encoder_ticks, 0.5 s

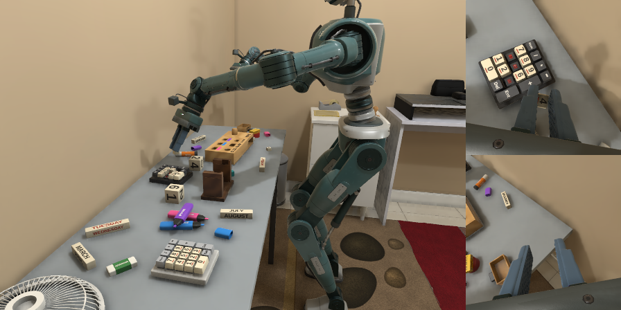R joints 30 41 -6 98 -100 83 -37, 535 -265 209, 43 63 -64, 82 -57 0, 29. L joints 78 55 -94 87 -128 72 88, 565 408 91, 35 37 -86, 72 -69 0, 15. Torso joints 394. Base. Camera 163 1322 426, 21 -91 -35, -98 -22 0
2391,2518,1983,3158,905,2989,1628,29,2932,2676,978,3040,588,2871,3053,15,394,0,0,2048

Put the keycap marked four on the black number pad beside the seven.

2391,2518,1983,3158,905,2990,1628,29,2947,2624,973,2958,617,2983,3226,10,394,0,0,2048
